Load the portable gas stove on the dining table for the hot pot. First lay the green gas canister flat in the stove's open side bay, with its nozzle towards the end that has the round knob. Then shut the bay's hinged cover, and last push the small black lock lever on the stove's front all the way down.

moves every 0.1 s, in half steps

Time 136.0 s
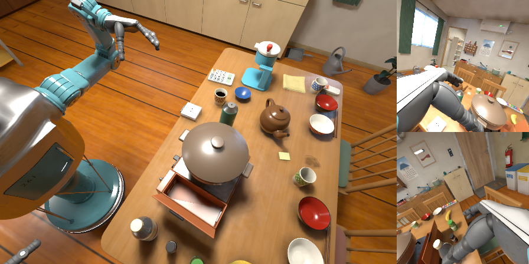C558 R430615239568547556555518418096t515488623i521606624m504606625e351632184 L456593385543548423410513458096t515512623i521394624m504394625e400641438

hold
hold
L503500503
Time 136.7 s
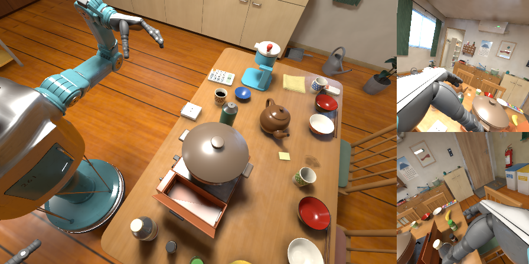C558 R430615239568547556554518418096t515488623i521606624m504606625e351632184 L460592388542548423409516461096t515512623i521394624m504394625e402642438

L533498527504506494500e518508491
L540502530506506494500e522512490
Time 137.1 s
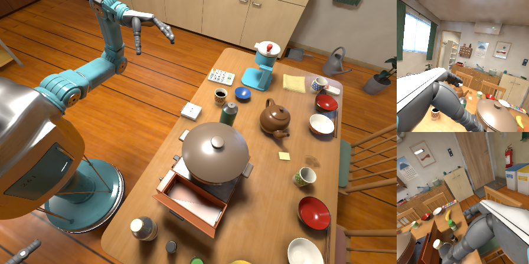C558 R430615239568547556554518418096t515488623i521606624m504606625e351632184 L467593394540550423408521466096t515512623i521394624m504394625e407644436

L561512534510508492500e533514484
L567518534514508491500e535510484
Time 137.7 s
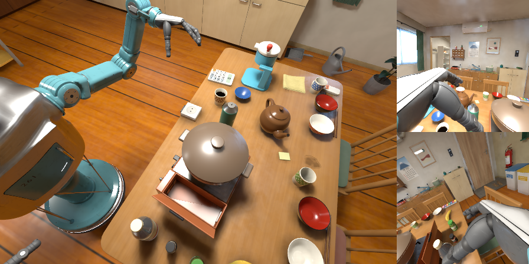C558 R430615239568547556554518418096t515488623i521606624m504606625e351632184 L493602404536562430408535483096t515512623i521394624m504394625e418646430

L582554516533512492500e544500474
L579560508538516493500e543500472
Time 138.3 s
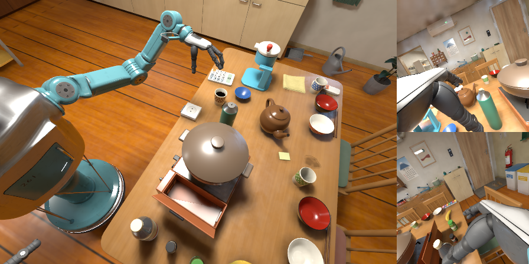C558 R430615239568547556554518418096t515488623i521606624m504606625e351632184 L515625403528586458414542528096t515512623i521394624m504394625e433645420

L544558455552546484500e545494459
L538546451551548482500e542490458
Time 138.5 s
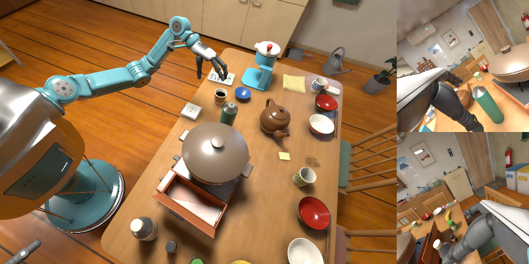C558 R430615239568547556554518418096t515488623i521606624m504606625e351632184 L519631398527591470423540551096t515512623i521394624m504394625e438645416

L533536448548548481500e540486458
L531526449546548480500e537482461
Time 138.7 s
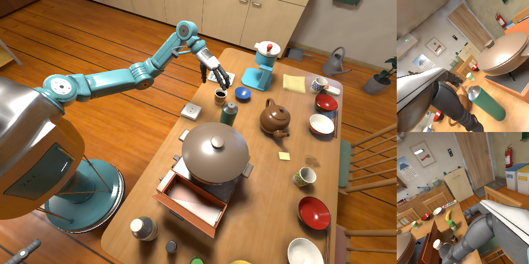C558 R430615239568547556554518418096t515488623i521606624m504606625e351632184 L522634394529593479433535565096t515512623i521394624m504394625e442643411

L527516450543546478500e534480463
L522508454540544480500e530478466
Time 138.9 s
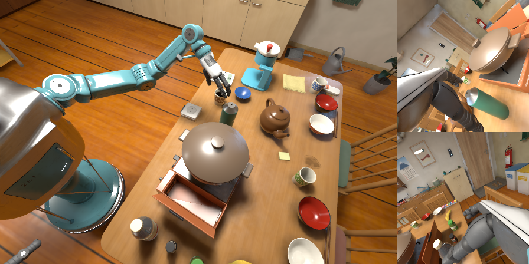C558 R430615239568547556554518418096t515488623i521606624m504606625e351632184 L526636388534593490453526584096t515512623i521394624m504394625e446641407

L520502459536542481500
L517500464532538482500
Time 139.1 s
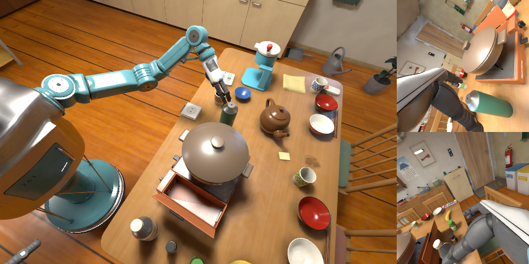C558 R430615239568547556554518418096t515488623i521606624m504606625e351632184 L528636384540592497468517593096t515512623i521394624m504394625e449638404

L514496467528532484500
L512492474523528488500
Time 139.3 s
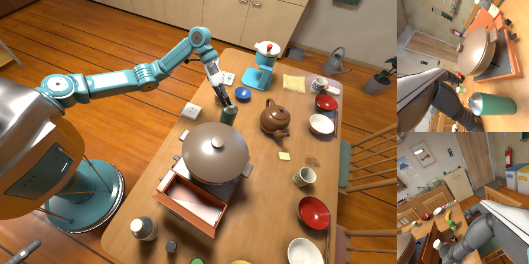C558 R430615239568547556554518418096t515488623i521606624m504606625e351632184 L530635381545589501480509597096t515512623i521394624m504394625e450636401

L510492480518524490500
L507494485514518491500
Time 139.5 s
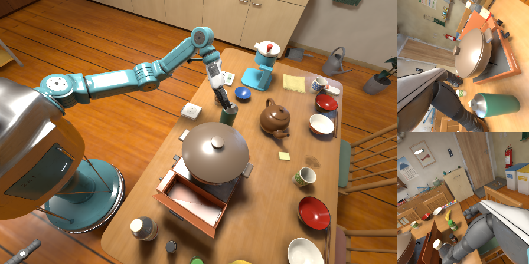C558 R430615239568547556554518418096t515488623i521606624m504606625e351632184 L531635379547588502487505599096t515512623i521394624m504394625e452634399

L503496490511512494500
L502498495
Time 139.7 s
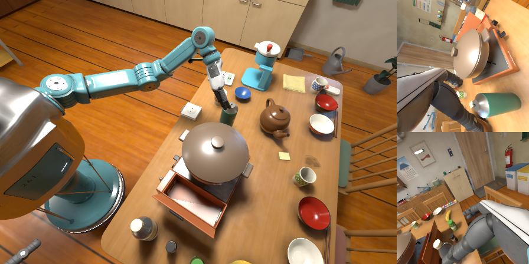C558 R430615239568547556554518418096t515488623i521606624m504606625e351632184 L531634378550587504492500600096t515512623i521394624m504394625e453633398

L501500497
L500500500500500500500
hold
L500500500
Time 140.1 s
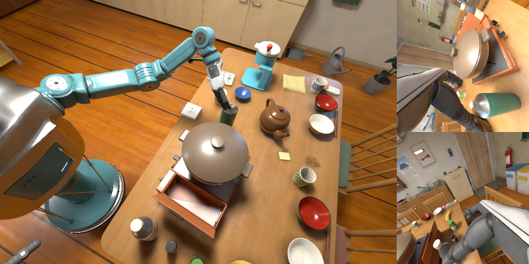C558 R430615239568547556554518418096t515488623i521606624m504606625e351632184 L531634378550587504492500600096t515512623i521394624m504394625e453632398

L502506499t500499500
L508522499t500494501i500504501m500502500
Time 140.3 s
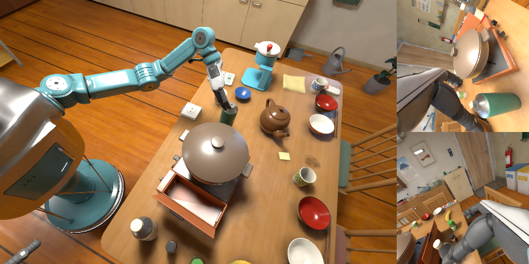C558 R430615239568547556554518418096t515488623i521606624m504606625e351632184 L531634378550587504492500600096t515512623i521394624m504394625e453633398

L517540500t500498501i500503501m500503500
L526558501t500497501i500504501m500505500
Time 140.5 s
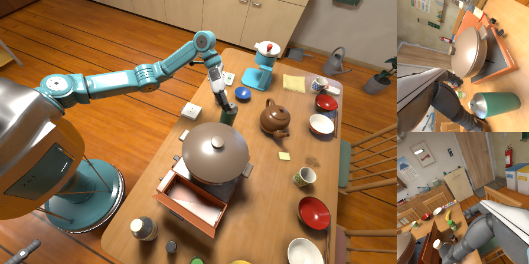C558 R430615239568547556554518418096t515488623i521606624m504606625e351632184 L533639378550587504492500600096t515508624i521397625m504395625e453634398

L530568502t500493501i500504501m500501500
L530566502t500498500i500501500m500501500
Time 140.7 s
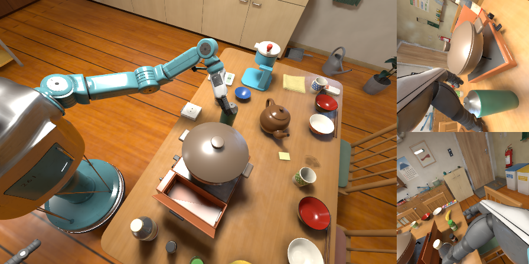C558 R430615239568547556554518418096t515488623i521606624m504606625e351632184 L536646378550587504492500600093t515506625i521400626m504398625e453636397

L528556501t500496500i500504500m500505500
L522544501t500497500m500505500
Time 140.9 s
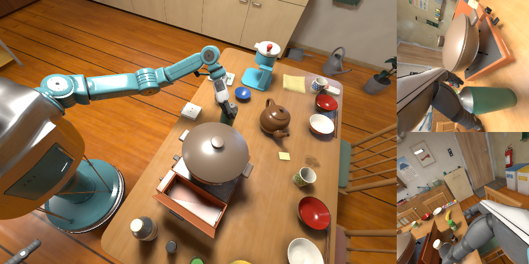C558 R430615239568547556554518418096t515488623i521606624m504606625e351632184 L539652378549587504492500600090t515504624i521401626m504399625e453637395

L515530501t500495500i500504500m500505500
L509514501i500503500m500505500
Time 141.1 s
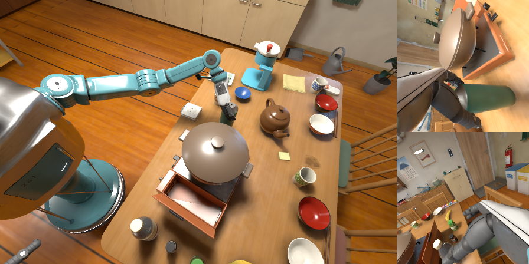C558 R430615239568547556554518418096t515488623i521606624m504606625e351632184 L541656379550587504492500600083t516501625i521404626m504402625e454637394

L502504499t500494500i500503500m500503500
Lt499500500i500499500m500501500
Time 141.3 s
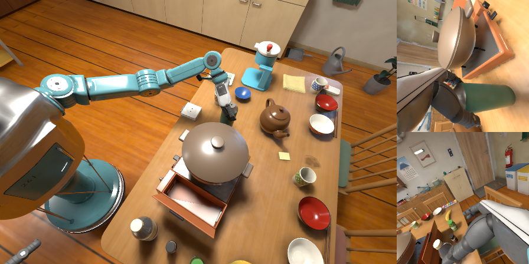C558 R430615239568547556554518418096t515488623i521606624m504606625e351632184 L541656378550587504492500600078t515499625i521406626m504405625e454637394

Lt500497500i500503500m500505500
Lt500493500i500509500m500510500
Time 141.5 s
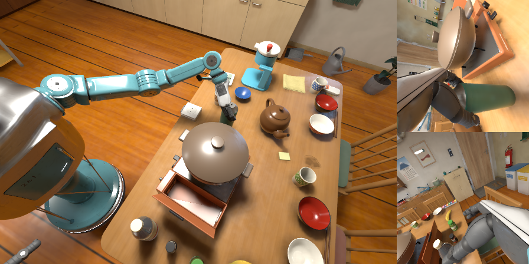C558 R430615239568547556554518418096t515488623i521606624m504606625e351632184 L541656378550587504492500600077t515498625i521406626m504406625e454637394

Lt500489500i500510500m500512500
Lt500489500i500510500m500512500
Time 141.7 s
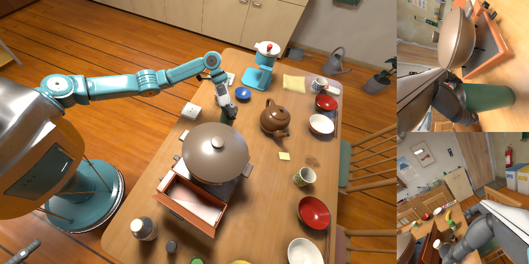C558 R430615239568547556554518418096t515488623i521606624m504606625e351632184 L541656378550587504492500600064t515492625i521413626m504414625e454637394

Lt500502500i500498500
Lt500491500i500505500m500502500
